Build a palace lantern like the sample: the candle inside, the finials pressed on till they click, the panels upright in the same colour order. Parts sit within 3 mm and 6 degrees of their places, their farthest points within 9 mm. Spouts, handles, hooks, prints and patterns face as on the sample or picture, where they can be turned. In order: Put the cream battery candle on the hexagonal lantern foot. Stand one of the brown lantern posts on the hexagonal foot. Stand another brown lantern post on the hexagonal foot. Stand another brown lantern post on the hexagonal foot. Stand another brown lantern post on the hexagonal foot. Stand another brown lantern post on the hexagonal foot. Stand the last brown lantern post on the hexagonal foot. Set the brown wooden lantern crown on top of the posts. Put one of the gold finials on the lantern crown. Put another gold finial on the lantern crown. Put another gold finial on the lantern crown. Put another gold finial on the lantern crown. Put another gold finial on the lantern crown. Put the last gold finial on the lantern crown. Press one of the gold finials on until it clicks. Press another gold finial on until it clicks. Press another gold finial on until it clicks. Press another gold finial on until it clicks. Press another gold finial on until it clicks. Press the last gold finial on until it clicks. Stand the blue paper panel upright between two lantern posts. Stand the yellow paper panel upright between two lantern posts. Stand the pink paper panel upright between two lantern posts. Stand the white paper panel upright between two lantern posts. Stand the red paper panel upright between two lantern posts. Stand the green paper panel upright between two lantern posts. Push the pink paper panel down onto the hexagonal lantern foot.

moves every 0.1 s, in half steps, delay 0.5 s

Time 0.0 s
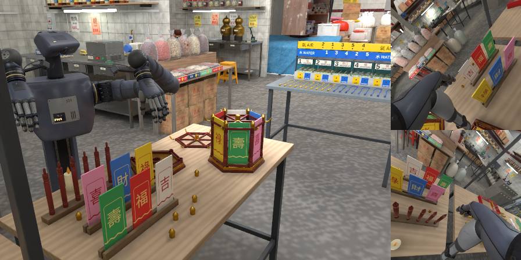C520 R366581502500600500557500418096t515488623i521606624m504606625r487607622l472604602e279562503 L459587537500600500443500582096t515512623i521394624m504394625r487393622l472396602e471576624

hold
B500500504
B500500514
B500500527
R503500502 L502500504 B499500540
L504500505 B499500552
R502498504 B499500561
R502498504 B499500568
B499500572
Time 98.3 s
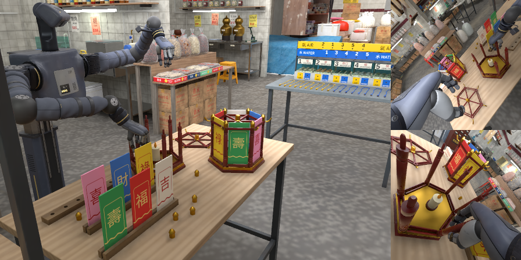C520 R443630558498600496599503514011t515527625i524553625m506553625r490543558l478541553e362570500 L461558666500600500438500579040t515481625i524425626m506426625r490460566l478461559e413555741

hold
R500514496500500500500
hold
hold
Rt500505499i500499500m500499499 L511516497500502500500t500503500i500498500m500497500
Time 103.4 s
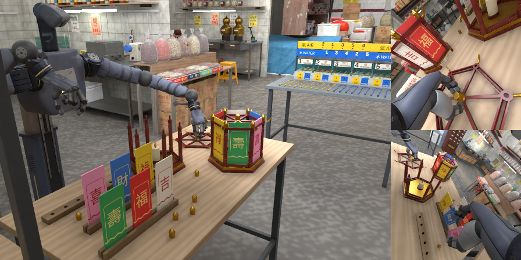C520 R397573509499600500599501514040t515519624i524574625m506574625r490540566l478539559e302555491 L502653660501600500461500592029t515474624i523431625m506430625r490460566l479461559e427587719

L501500494
hold
hold
hold
Lt500495500i500506499m500505500
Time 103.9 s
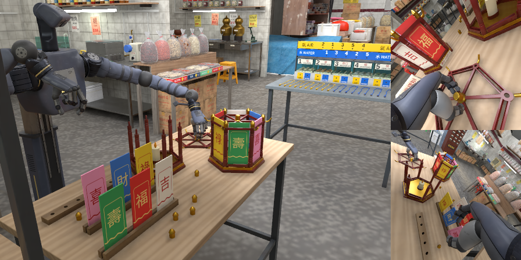C520 R397573509500600500599500514040t515519624i524574625m506574625r490540566l478539559e302555491 L502654659500600500462500592033t515477624i523430626m506429625r490460566l478461560e428587718

hold
Li500506500
Lt500496500i500504500m500505500
Li500504500m500505500
Lt500496500i500505500
Lt500502500m500505500
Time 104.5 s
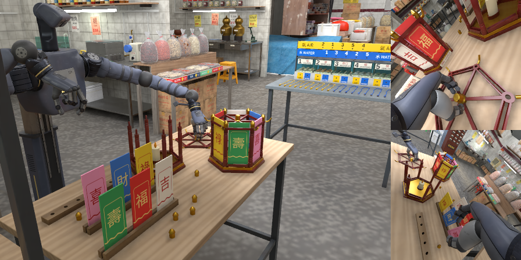C520 R397573509500600500599501514040t515519624i524574625m506574625r490540566l478539559e302555491 L502654659501600500462500592032t515477624i523430626m506430625r490460566l478461560e428587718

Lt500502500i500499500m500505500
Lt500496499i500502499m500501499
Lt501487497i499505498m500501498r500499498l501500498
Lt501484496i499507498m500502498r500500497
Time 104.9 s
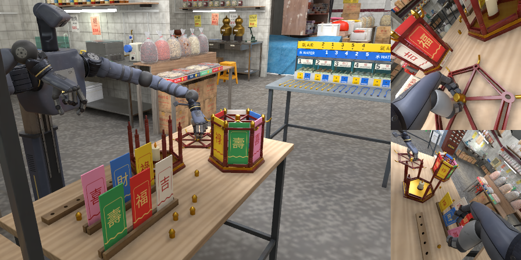C520 R397573509500600500599501514040t515519624i524574625m506574625r490540566l478539559e302555491 L502654659501600500462500592020t515471624i523437625m506436625r490460566l478461560e428587718

Lt501489497i499506498l501500497
L500488500t501488497i499507498m500505498r500500497l501500497
L500470500t501489497r500500497
L500446500r500500497l501500497
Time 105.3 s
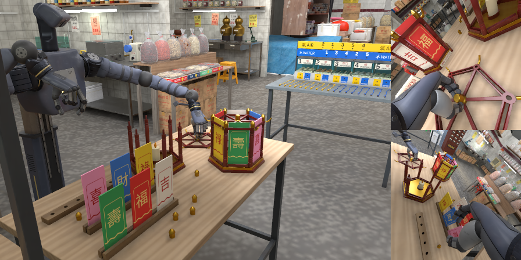C520 R397573509500600500599501514040t515519624i524574625m506574625r490540566l478539559e302555491 L502654659501600500462500592018t515473624i523439625m506441626r490460566l478461560e428587718

L500422500r500500497e501462519
L499404502t502487496i499508497l500500498
L497396501t502485496m499506498r500499497l500500498
L500392500t502484495i498510497m499507497l500499498
